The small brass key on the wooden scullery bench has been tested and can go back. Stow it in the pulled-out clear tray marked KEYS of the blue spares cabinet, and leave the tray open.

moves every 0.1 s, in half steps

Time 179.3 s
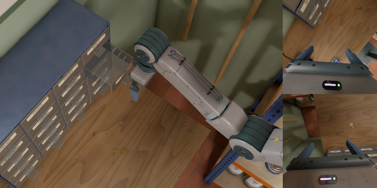C566 R520757372500600500440500420110e587735322 L448757275500596528599504489110e515743212

R503498500500500500460 L503496500
R501494496500504503460
R499492492499512504460
R498488486499524509500
R497486480496534512460
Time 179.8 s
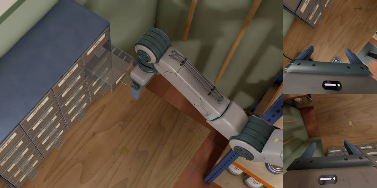C566 R519756371498600500435498424085e588736321 L448757275500596528599504489110e515743212

R500486476494540515479
R503488475491542516500
R509490474491542516500
R510494473490542515500
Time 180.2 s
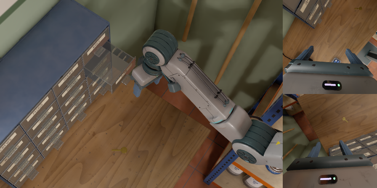C566 R519754367489599497419489442064e591740320 L448757275500596528599504489110e515743212

R513498472490542515500 L501498498
R513502472488542513500
R514508473488542513500
R514510473486542512500
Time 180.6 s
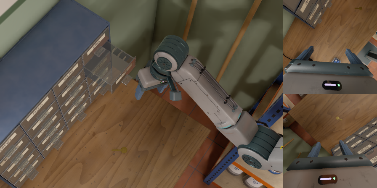C566 R521755362479598495409479465064e596745318 L448757275500596528599504489110e515743212

R514514473486542512500
R514516473485542514500
R514520473483542513500
R514522473482540514500
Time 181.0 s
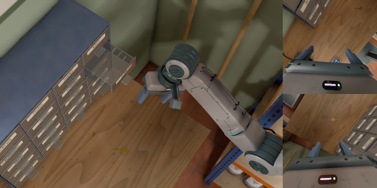C566 R523758358470595493405470491064e602751315 L448757275500596528599504489110e515743212

R513524472481540513500
R513528472481540513500
R511528474480540510500
R510530475479540512500
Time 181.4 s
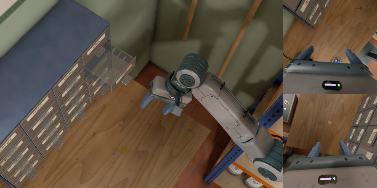C566 R525763354461592491409463517064e610757311 L448757275500596528599504489110e515743212

R509532474479538512500
R507534473477538511500
R503534472476538513500
R500534473475538511500
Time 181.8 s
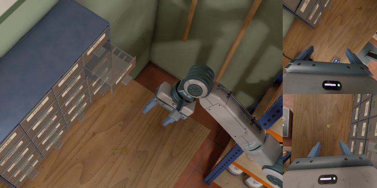C566 R526769349453588489418461542064e617761307 L448757275500596528599504489110e515743212

R497536473475536511500
R493538475475536511500
R490538476473536510500
R486538475473536510500
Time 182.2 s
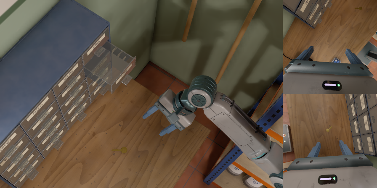C566 R524775345445582487432465565064e622765302 L448757275500596528599504489110e515743212

R482536477470534511500
R476536478470534511500
R472536477470532511500
R466536476470532511500
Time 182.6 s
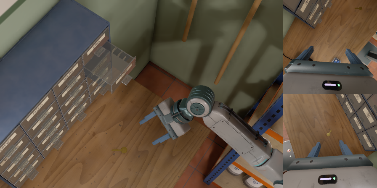C566 R520782341437576485449475582064e625767298 L448757275500596528599504489110e515743212

R459534478469532510500
R454534479469532510500
R452532481470528508500
R454528482473526507500
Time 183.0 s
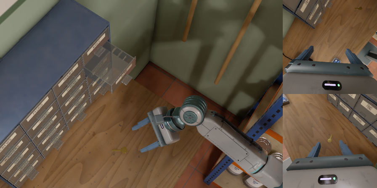C566 R513789338430570484467489594064e623767294 L448757275500596528599504489110e515743212

R460520486478520506500
R470512491484514506500
R480504493489508505500
hold
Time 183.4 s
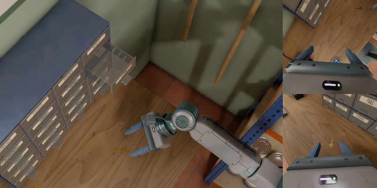C566 R506792336427566483476499597064e620766292 L447757275500596528599504489110e515743212

R498498499
hold
hold
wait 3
R503494500
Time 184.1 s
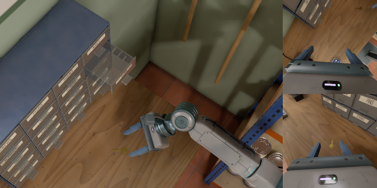C566 R506792336426565483477500597064e619766292 L447757275500596528599504489110e515743212

hold
hold
hold
R492514497500500500480
R481534496
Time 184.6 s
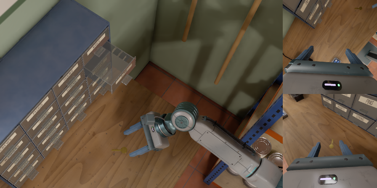C566 R506792336426565483477500597064e619766292 L448757275500596528599504489110e515743212

R475556494
R475568497
R483564496
R490552497
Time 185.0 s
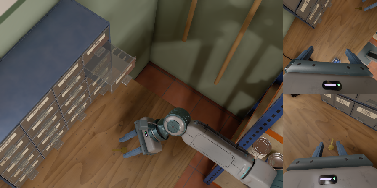C566 R502802335426565482477500597044e616765292 L447757275500596528599504489110e515743212

R497534498
R501522498
R503512500
hold
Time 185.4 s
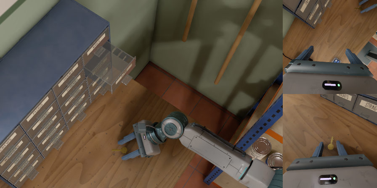C566 R501808335426565482477500597044e615765292 L448757275500596528599504489110e515743212

hold
hold
hold
R503502500501500498460
R503500500501500498460
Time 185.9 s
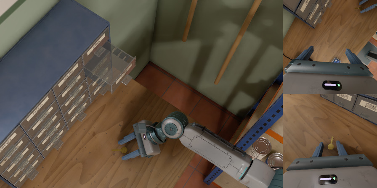C566 R501808335426565482477500597044e615765293 L448757274500596528599504489110e515743212

R503500500501500498460
R503500500501500498460
hold
hold
hold
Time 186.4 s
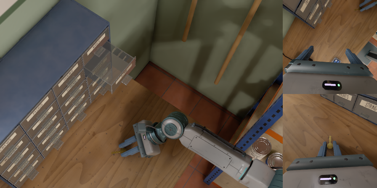C566 R501808335426565483477500597021e615765292 L448757274500596528599504489110e515743212

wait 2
R503490500 L503498500
R503476500500502500500
R502452501500506500500
R503428502500512500500
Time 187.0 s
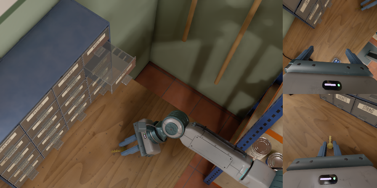C566 R501803335426566484479500598021e616765292 L447757275500596528599504489110e515743212

R507404505500516500500
R510386510500518500500
R514376515500518500500
R516374522500518497500
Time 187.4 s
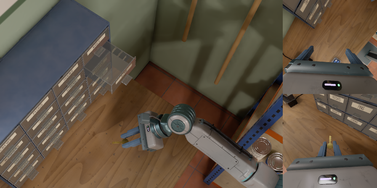C566 R502787337425566491488500599021e616766289 L448757274500596528599504489110e515743212

R519376526500518497500
R518376530500516497500
R520378534501516496500
R521378540501516496500
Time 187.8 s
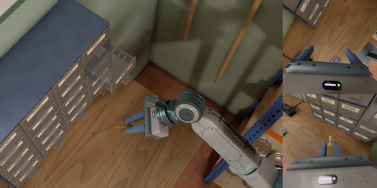C566 R505764342426568499499500600021e613764292 L448757275500596528599504489110e515743212

R522382545500516493500
R520384551500516493500
R515388558499516492500
R513392564498516489500
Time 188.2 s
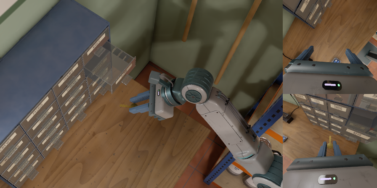C566 R508744352430571506509500600021e607759302 L448757275500596528599504489110e515743212

R506398573498516486500
R498408582499518484500
R480428594498520482500
R465450598497520480500
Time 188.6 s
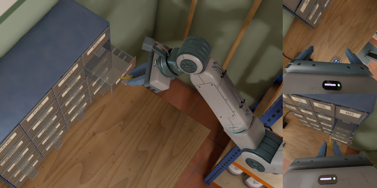C566 R507730366438577512519500598021e598748316 L448757275500596528599504489110e515743212

R450478590495518479500
R446500575496514482500
R452512554498510486500
R463514535499508492500
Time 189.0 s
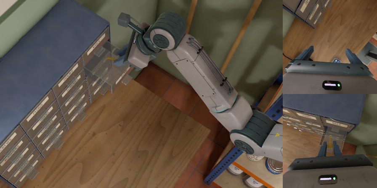C566 R498730379448584514527500596021e588734325 L447757275500596528599504489110e515743212

R478510516501504496500
hold
hold
hold
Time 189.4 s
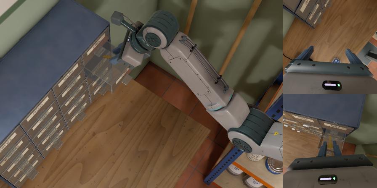C566 R496731380449585515529500596021e586731325 L448757275500596528599504489110e515743212

hold
R500516500498500496500
R497534500497500490500
R492552504497500488500
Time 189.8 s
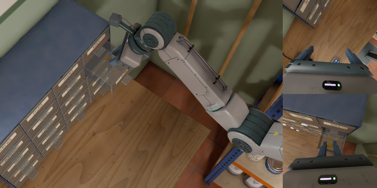C566 R495735381452586514529500596021e586731325 L448757275500596528599504489110e515743212

R488560506497500488500
R487564508497500488500
R487562511498500489500
R489552509499500492500
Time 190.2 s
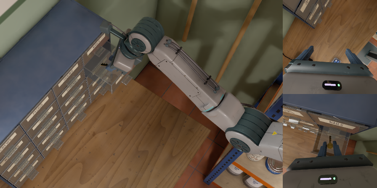C566 R493745382458590513528500596021e584729325 L448757275500596528599504489110e515743212

R491540506
R495528504
R499516502
R500508500
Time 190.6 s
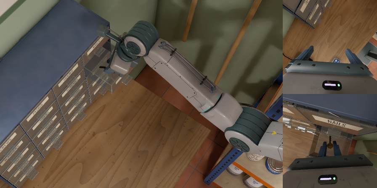C566 R491751383459591512528500596021e583729325 L448757275500596528599504489110e515743212

hold
hold
hold
R503498500500500500515
hold
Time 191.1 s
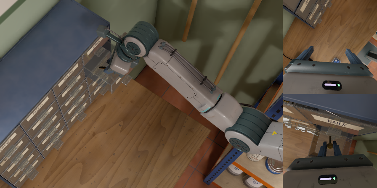C566 R491751383459590512529500596021e583729325 L448757275500596528599504489110e515743212

hold
hold
R504486498
R505468496
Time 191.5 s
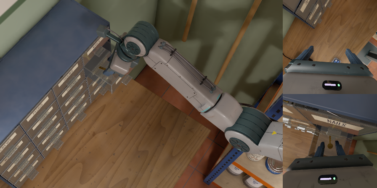C566 R491751384459591512529500596036e583729325 L448757275500596528599504489110e515743212

R509442494500500503500
R514420490503500507500
R524404483504500515540
R540398472506500522540
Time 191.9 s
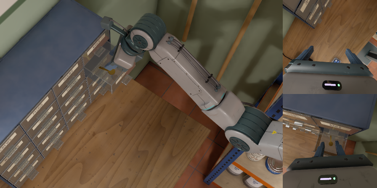C566 R494738382455588514529500596036e583729325 L447757275500596528599504489110e515743212

R558406460507500527540
R574420452510500534540
R583442446509500536523
R584462445510500534500
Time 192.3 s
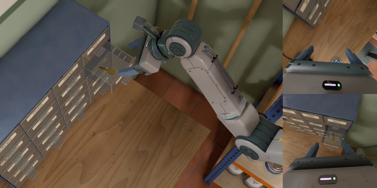C566 R506725374439577519529500596076e593740323 L448757275500596528599503489110e515743212

R573478449508500530500
R559488459506500522500
R540494472504498515500
hold
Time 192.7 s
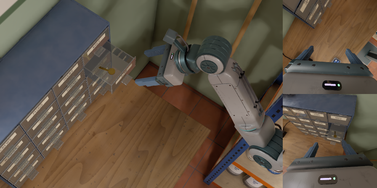C566 R515723367429567521529500596080e605750319 L448757275500596528599504489110e515743212

R509500494
hold
hold
hold
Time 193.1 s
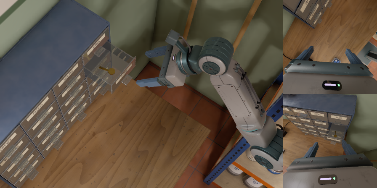C566 R515723367429567521528500596080e606751319 L448757275500596528599504489110e515743212

hold
hold
hold
hold
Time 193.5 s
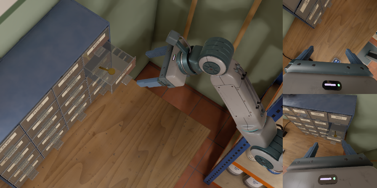C566 R515723367429567521528500596080e606751319 L448757275500596528599504489110e515743212

hold
hold
hold
hold
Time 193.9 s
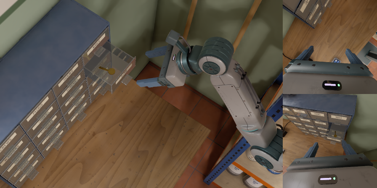C566 R515723367429567521528500596080e606751319 L448757275500596528599504489110e515743212

done
